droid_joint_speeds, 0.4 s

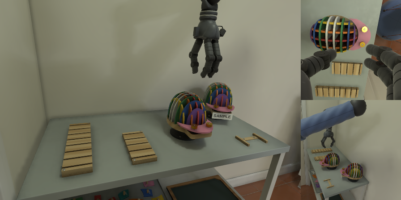R joints 130 45 -121 130 -71 21 21, 581 -228 1110, -1 1 -100, -87 49 1, 56, tips 0 -40 176, 15 38 178, -15 39 178. Torso joints 716. Camera 266 432 1216, 62 -72 -32, -75 -66 5

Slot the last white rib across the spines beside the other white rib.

[0.07, -0.03, 0.03, 0.11, 0.01, 0.02, 0.16, 0.61, 0.000, 0.000, 0.000, 0.000, 0.000, 0.000, 0.000, 0.000, 0.000, -0.001]
